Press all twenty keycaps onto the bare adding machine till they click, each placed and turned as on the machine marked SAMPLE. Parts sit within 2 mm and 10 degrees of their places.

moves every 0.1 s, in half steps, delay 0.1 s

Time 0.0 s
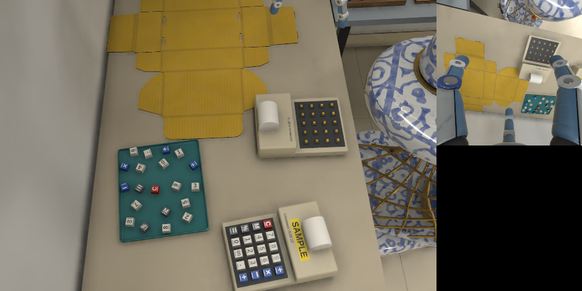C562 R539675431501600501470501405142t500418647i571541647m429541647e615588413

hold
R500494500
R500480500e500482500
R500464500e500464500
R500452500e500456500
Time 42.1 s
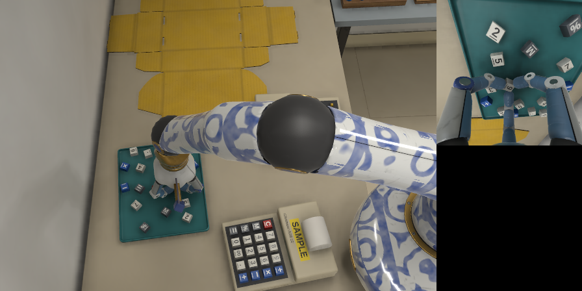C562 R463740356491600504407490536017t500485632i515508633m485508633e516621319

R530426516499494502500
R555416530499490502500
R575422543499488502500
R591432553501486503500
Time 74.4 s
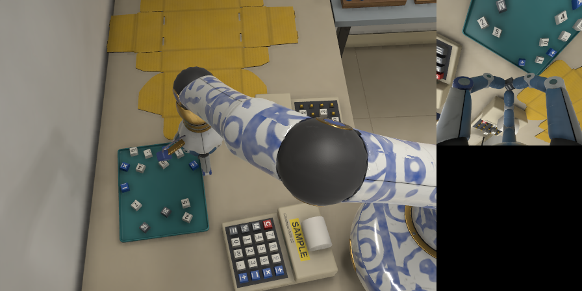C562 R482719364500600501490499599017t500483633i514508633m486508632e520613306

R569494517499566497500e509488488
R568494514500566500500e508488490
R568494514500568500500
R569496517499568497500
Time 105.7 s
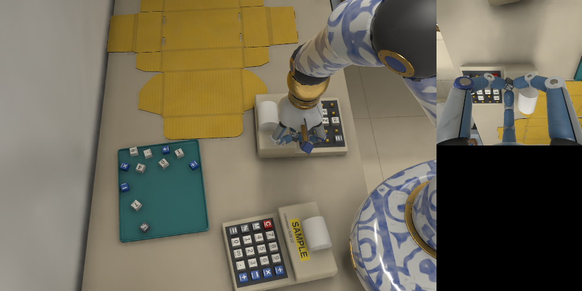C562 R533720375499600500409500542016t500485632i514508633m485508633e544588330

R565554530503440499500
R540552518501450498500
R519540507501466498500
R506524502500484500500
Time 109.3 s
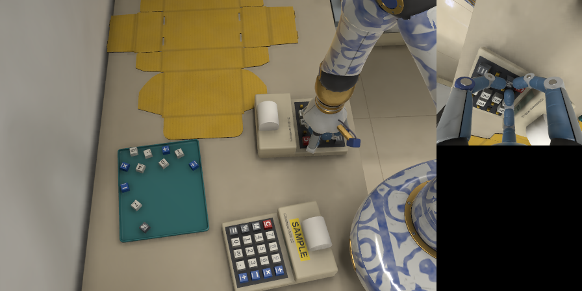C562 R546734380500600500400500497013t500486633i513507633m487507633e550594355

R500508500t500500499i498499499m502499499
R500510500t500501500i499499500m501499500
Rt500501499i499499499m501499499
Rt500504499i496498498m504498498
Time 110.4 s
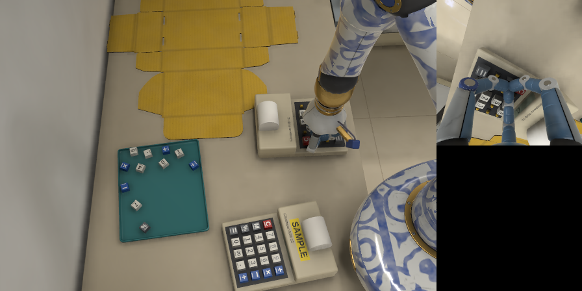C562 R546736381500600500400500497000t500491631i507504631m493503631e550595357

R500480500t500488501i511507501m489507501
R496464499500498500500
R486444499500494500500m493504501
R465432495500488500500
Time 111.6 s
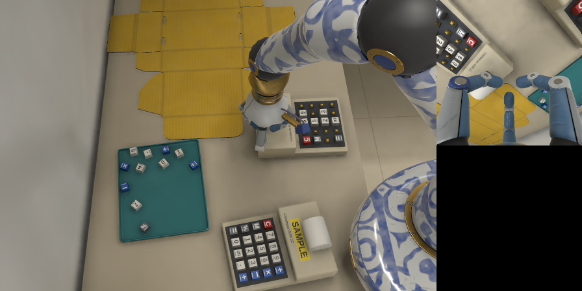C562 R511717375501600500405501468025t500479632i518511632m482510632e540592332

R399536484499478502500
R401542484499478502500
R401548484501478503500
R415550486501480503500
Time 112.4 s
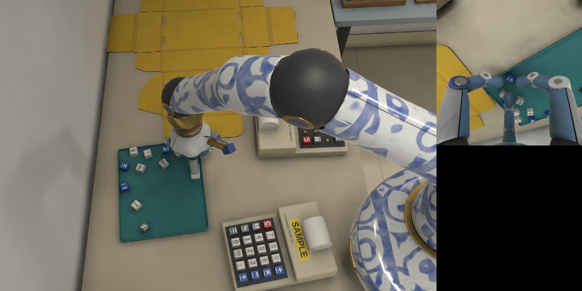C562 R474735369502600500419502441025t500479632i518511632m482510632e519616332

hold
hold
R499498502
hold
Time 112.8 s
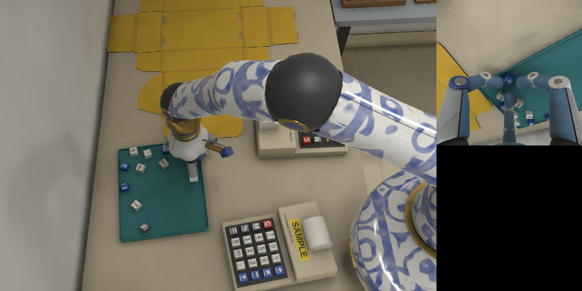C562 R473738369501600501420501440025t500479632i518511632m482510632e519618332

R499508502
R499520502499498502500
R499524502
R500520500
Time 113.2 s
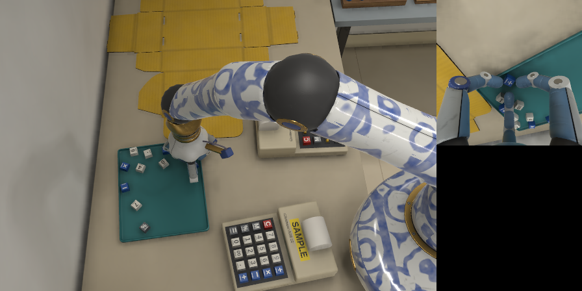C562 R473740369500600500420500440025t500479632i518511632m482510632e518619333

R501512498
hold
hold
R500500500
hold
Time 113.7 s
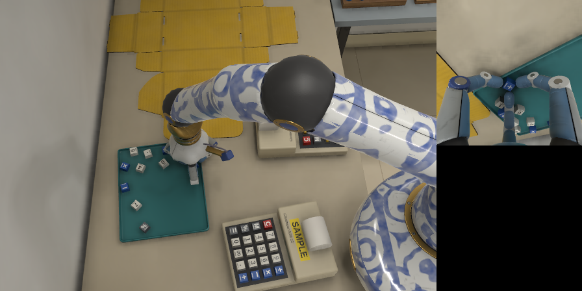C562 R473743369500600500420500440025t500479632i518511632m482510632e518621334

hold
hold
R500500500
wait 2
Rt500504500i498499500m502499500
Rt500506500i496497500m504498500
Rm504498500
Rt500504500i496497500m504498500
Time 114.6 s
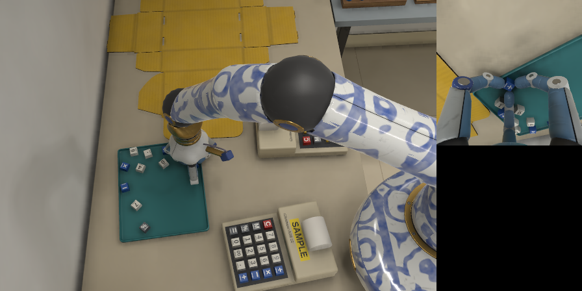C562 R473743369500600500420500440019t500484632i516509632m484509632e517621334

Rt500504500i496498500m504498500
Rt500500499i498499498m502499498
Rt500502497i495497496m505497496
Ri494497495m506497495
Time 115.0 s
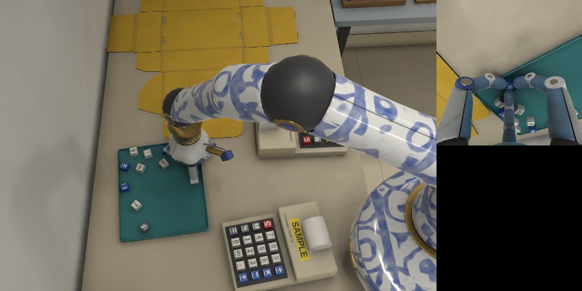C562 R473742369500600500420500440017t500485633i515508633m485508633e518621334

hold
hold
R500498500
R500488500e501494492
R500476500500498500500e504486489
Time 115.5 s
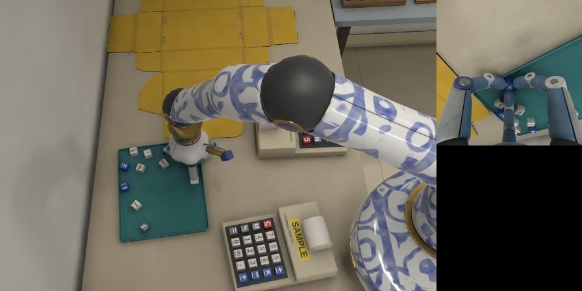C562 R473743369500600500420500440017t500485632i515508633m485508632e518621334

R495470496500488500500
R488470491500478500500
R479484483500468500500
R477502478501462498500
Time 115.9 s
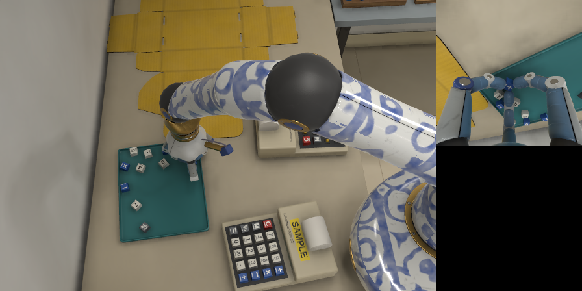C562 R471737368500600500426500433017t500485632i515508633m485508632e519617332

R481514482501472498500
R488516491500484500500
R495518496
R499522497
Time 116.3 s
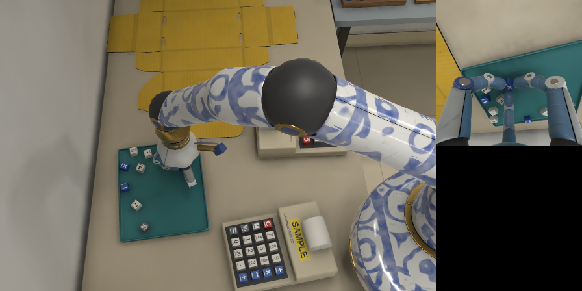C562 R467739365501600501441501419017t500485632i515508633m485508632e517620332

R500518500
R501512503
hold
R500502500
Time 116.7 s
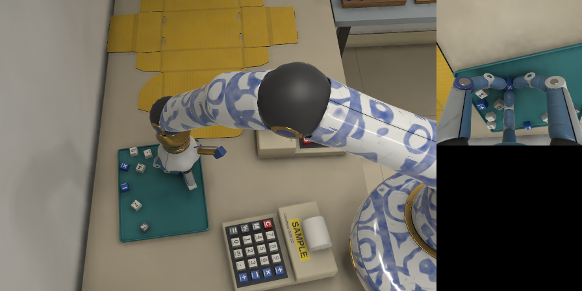C562 R467742365501600500441501419017t500485632i515508633m485508632e516623333

hold
hold
Rt500502499i495499497m504498497
Rt500501500i498499499m501499499
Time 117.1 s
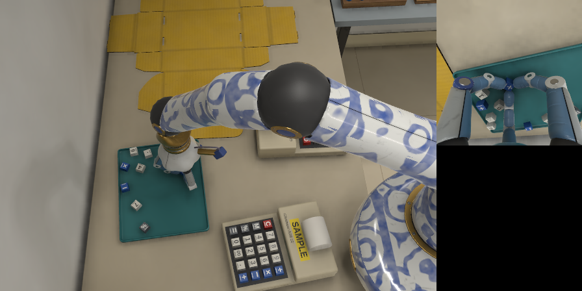C562 R467743365500600500441501419017t500484632i515508632m485508632e516623333

Rt500499500i501500500m499500500
Rt500498500i501501500m499501500
Rt500497500i502501500m498501500
Rt500497500i503502500m497502500
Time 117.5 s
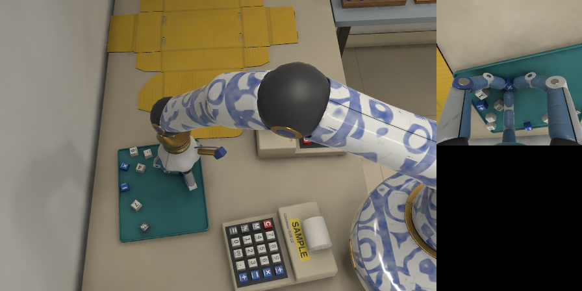C562 R467743365500600500441501419019t500483632i516508632m484508632e516623333

hold
Rt500498500m499501500
R500496500
R500486500
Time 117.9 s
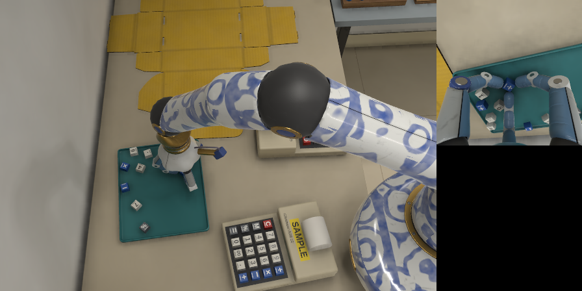C562 R467743365500600500441501419025t500480632i518510632m482510632e516623333

R500476500497498501500
R501476503491498505500
R501482503485500511500
R501490503488500508500
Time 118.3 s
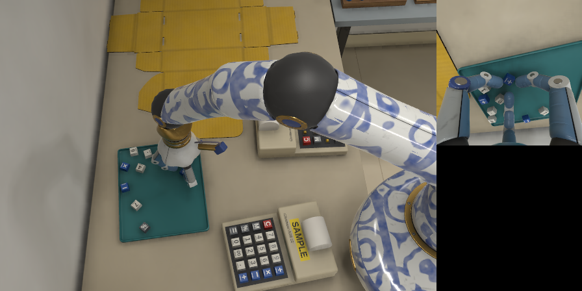C562 R467739365498600496442496419025t500480632i518510632m482510632e518620334

hold
hold
hold
R503514499499502502500
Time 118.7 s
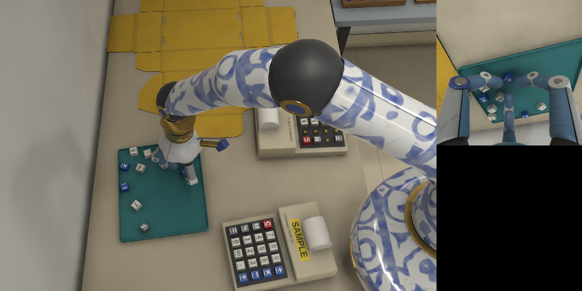C562 R467738365495600493442491419025t500480632i518510632m482510632e520618338

R503526497
R501526498
R500516500
R500508500
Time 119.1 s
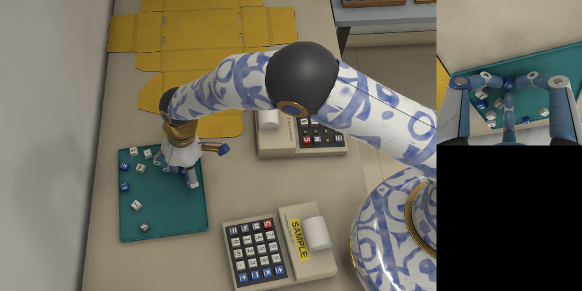C562 R467742364494600492442490419025t500480632i518510632m482510632e519620339

hold
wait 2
Rt500505500i496498500m504498500
hold
Ri496498500m504498500
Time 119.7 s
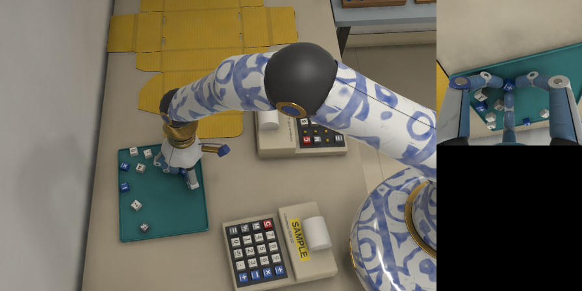C562 R467743364494600492442490419024t500481632i518510632m483510632e519621339

Rt500504500i495498500m504498500
Rt500499500i499500500m501500500
Rt500500499i497499498m503498498
Rt500502497i494497495m506497495
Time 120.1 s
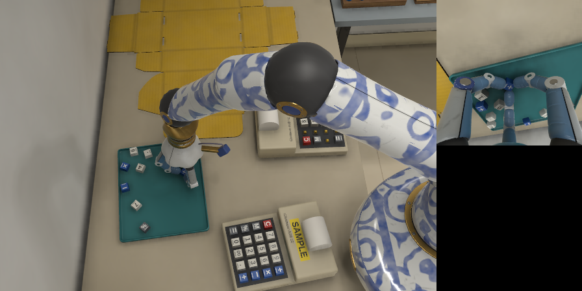C562 R467743364494600492442490419017t500484632i515508633m486508633e519621339

Rt500503498i494497496m506497496
hold
hold
R500492500i495498497
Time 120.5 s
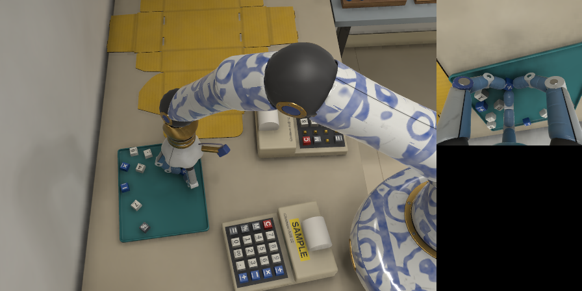C562 R467743364494600492442490419016t500484632i514508632m486508633e519621339

R502480501
R506462502500502500500
R511444504500508500500
R526426515499514502500e531442487
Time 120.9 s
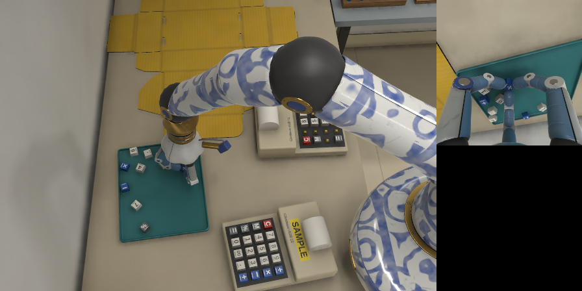C562 R468737365494600493440490420016t500484632i514507632m486508633e520618339

R551418529499522502500
R572420541499528502500
R584434548499530502500
R591446551500528500500
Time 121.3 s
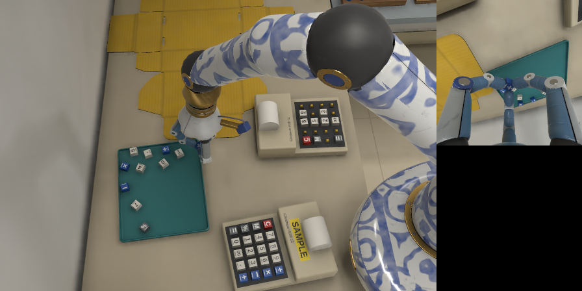C562 R480720372490599494428489432016t500484632i514507632m486508633e530603338

R596458555498528499500
R600470557497530501500
R603480560497530501500
R605488561499528502500
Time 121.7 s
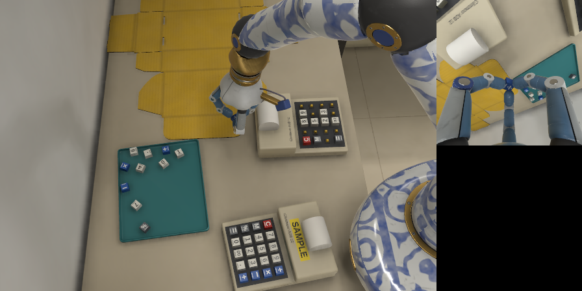C562 R501712384487599495415487450016t500484632i514507632m486508633e543592341

R604498558499528502500
R602512558497530501500e532496534
R597528558497530501500e523508544
R589546553497528503500e520518558
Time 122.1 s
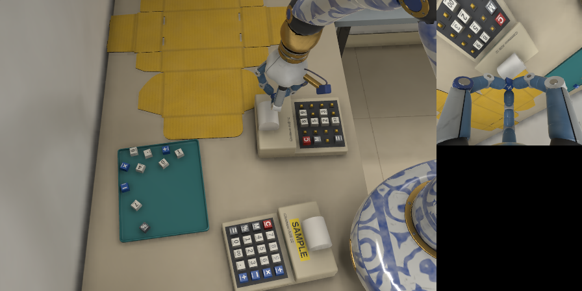C562 R523713396484599497406484470016t500484632i514507632m486508633e553588348

R579564544497528503500
R560572533499526502500
R533566520499522502500
R516552509499518502500
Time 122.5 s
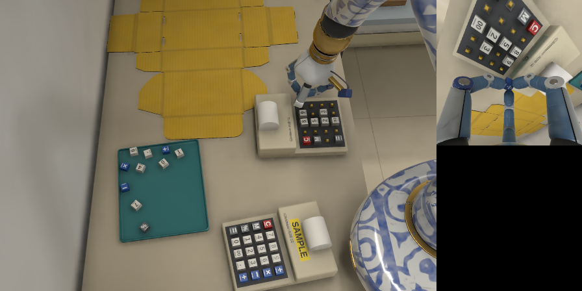C562 R538727405481598498402481489016t500484632i514507632m486508633e557594362

R506534502499510502500
R503518499
R500506500500502500500
Ri496499498m505497496
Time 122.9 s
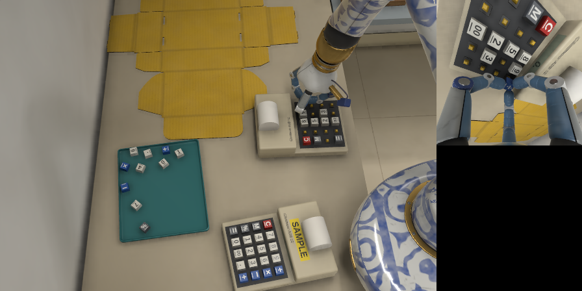C562 R540733406480598499402480496016t500484632i514507632m486508633e558599369

hold
hold
R499482497
R495462496501500498500
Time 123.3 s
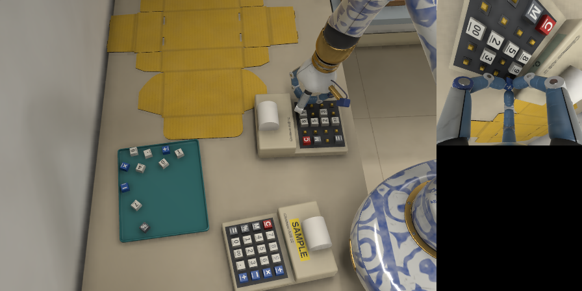C562 R539733406481598499402480496016t500484632i514507632m486508632e558599369

R487442489500500496500
R475430477500502496500
R454430454500502494500
R434438433498500493500
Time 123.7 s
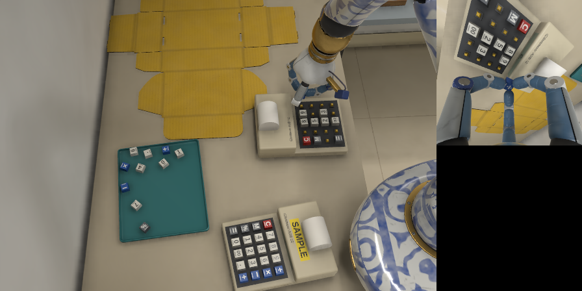C562 R535720402483599500401483497016t500484632i514507632m486508632e557592359

R420460421498500493500
R415482415498502493500
R414498414498502493500e458502434
R414508414500500496500e453512438
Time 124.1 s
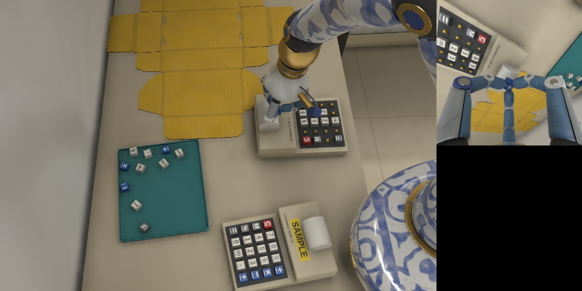C562 R518712385488599500401488498016t500484632i514507632m486508632e551587341

R414518414500500496500
R415524415500500496500
R417532416500502496500
R418536418500502496500
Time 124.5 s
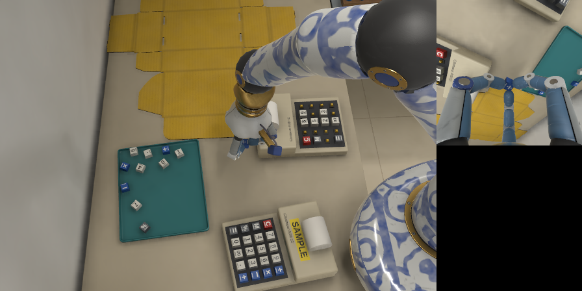C562 R500717366493600500400493499016t500484632i514507632m486508632e541591328

R420540421500500496500t500504498i496500499
R421546421500500496500
R424550425500500496500
R431550430500500496500
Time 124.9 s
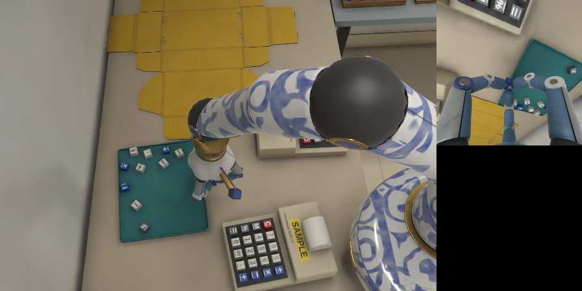C562 R483726349497600500400497500016t500485632i514508632m486508632e529601317

R445548444500502496500
R461544463
R478532480500500500500
R490522492
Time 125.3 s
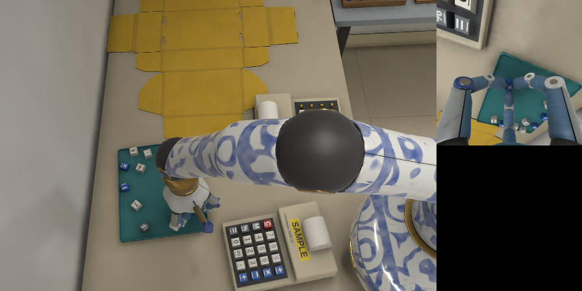C562 R472737338501600501400501501016t500485632i514508632m486508632e520613309

R497510497
hold
hold
hold
R499508502
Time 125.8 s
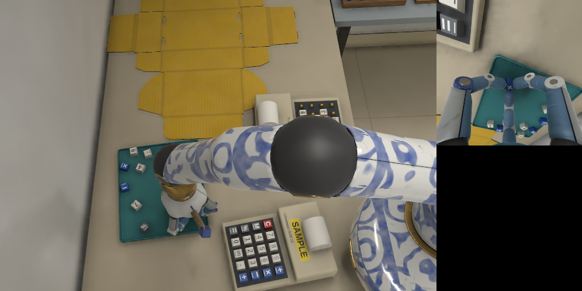C562 R471739337501600501400501500016t500485632i514508632m486508632e519616309

R500516500e493514497
R500518500e493514495
R500514500
R502508501
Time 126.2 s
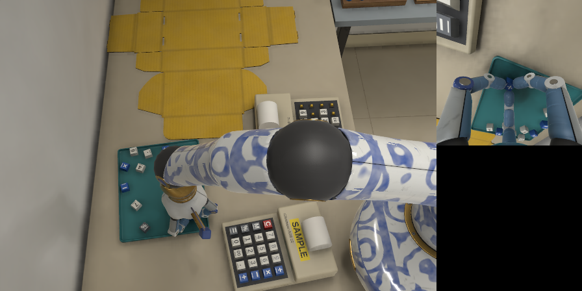C562 R471741337501600501400501500016t500485632i514508632m486508632e518618308

hold
hold
hold
R497504501500484500500t500502498i498500499m503498498
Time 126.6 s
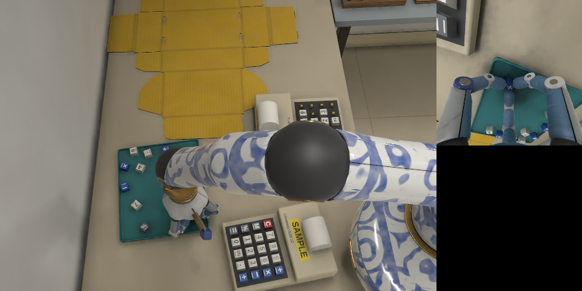C562 R471742337501600501400501500016t500485632i514508632m486508632e517618309

R495506502500466500500t500499500i499500500m501500500
R495504502500460500500i501500500m499501500
R496504500500464500500t500498500i502501500m498501500
R497504501500478500500t500498500i503502500m497502500
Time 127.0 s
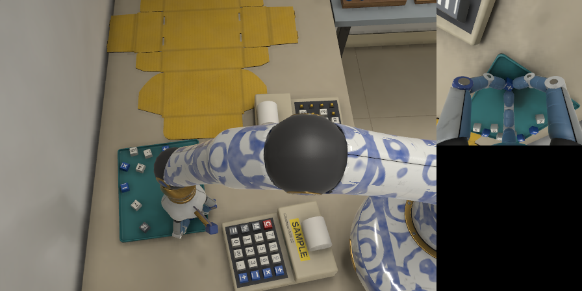C562 R470743338500600501403500477017t500484632i514507632m485508632e517618311

Rt500497500i504502501m497502500
R500500500500498500500i504503502m498501500
Ri504503502
Ri504503502
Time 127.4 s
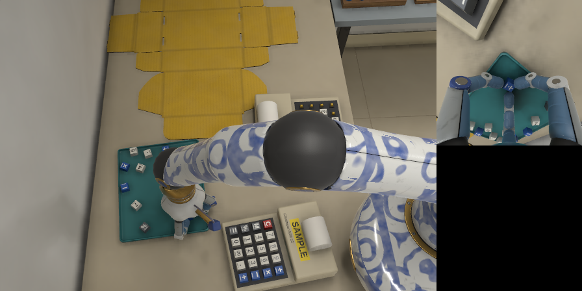C562 R470743338500600501404500471023t500481632i516509631m482510632e517618312

R502500501500504500500i504502503
R503500499500520500500i504502503
R503502497500534500500
R505502498500538500500
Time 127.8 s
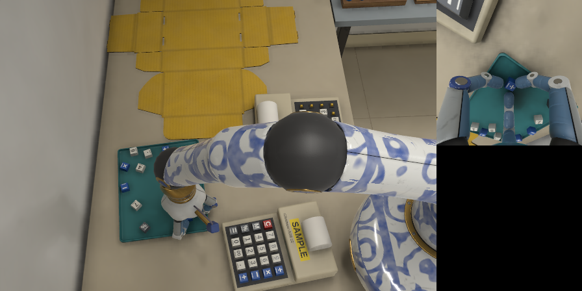C562 R470743338500600501402500481024t500480632i518510632m482510632e517618311

R505502498498534499500
R503502499498520499500i503501503
R500502500500508500500
R500502500
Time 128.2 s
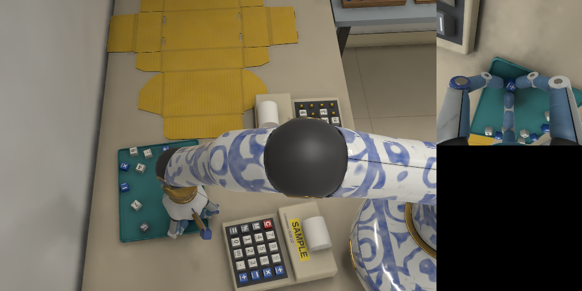C562 R471743338500600500400500500025t500480632i518510632m482510632e517619310

Ri503501503
R501502498501504498500i503501504
R503502497501518498500
R503504497500532500500
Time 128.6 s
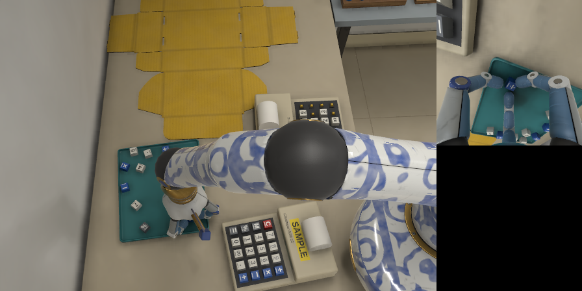C562 R471743337501600501400501504024t500480632i518510632m482510632e517619309

R505504498500538500500
R505504498500536500500
R503504499500522500500
hold
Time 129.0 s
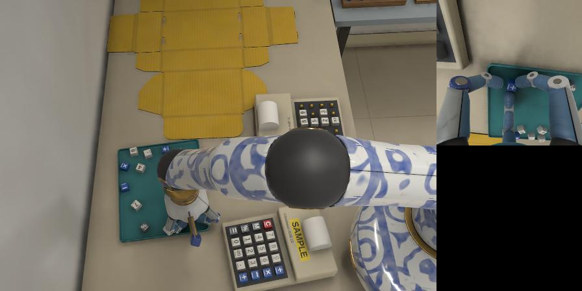C562 R472743337500600500404500529024t500480632i518510633m482510632e517619307

hold
R497504503501466498500e496506505
R494504504501432498500i503502503
R493504506500420500500
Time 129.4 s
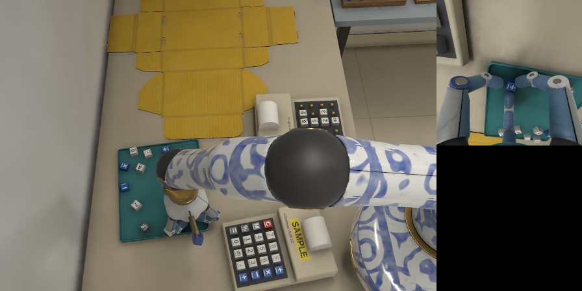C562 R471743337501600501401500514024t500480632i518509632m482510632e517619307

R494504504500426500500
R495504502500452500500
hold
R500504500501496498500
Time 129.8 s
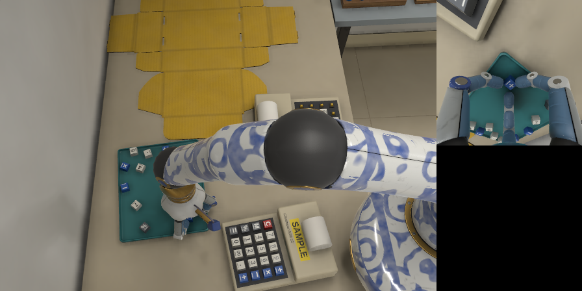C562 R470743338500600500404500472024t500480632i518510633m482510632e517618312

Ri502501501
Ri498499498
hold
Rt500499501i498499498
R500498500
R500486500
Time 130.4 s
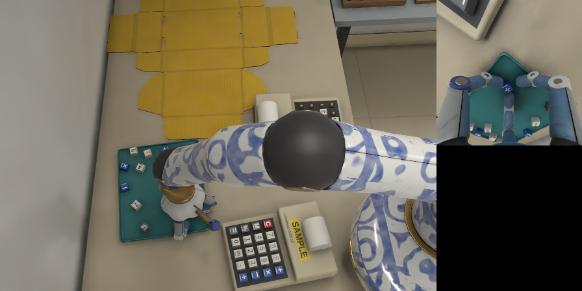C562 R470743338501600501404501471025t500480632i519510633m482510632e517619312

R500476500499504502500
R502472501499526508500
R506474500499546514500
R507476498499542514500
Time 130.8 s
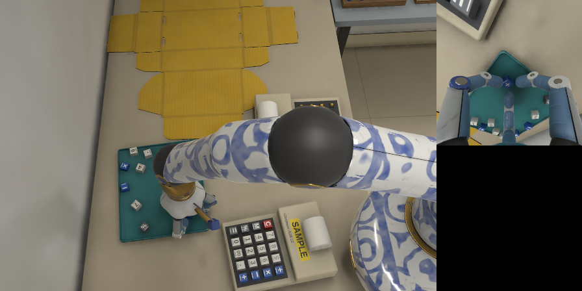C562 R470739338498600500402498479025t500479633i518510633m482510632e519615312

R507482498498528510500
R504490500499514504500e508490490
hold
hold
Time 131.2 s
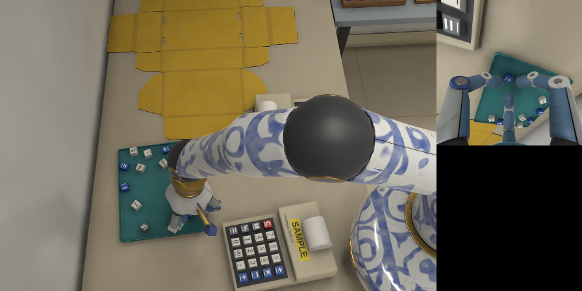C562 R471735338491600500400491502025t500479633i518510633m482510632e522610311

hold
R497516503500510500500
R493530506500518500500
R493530506500514500500
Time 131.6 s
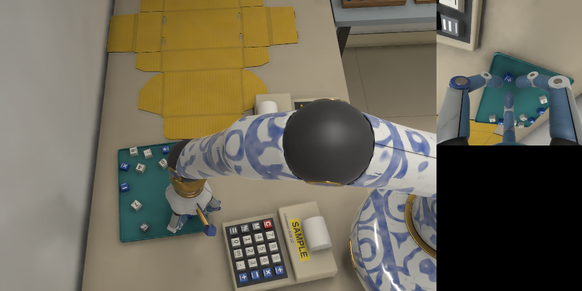C562 R471737338491600501401491505025t500479633i518510633m482510632e521611310

R499522504
R500514500
R500510500
R500506500
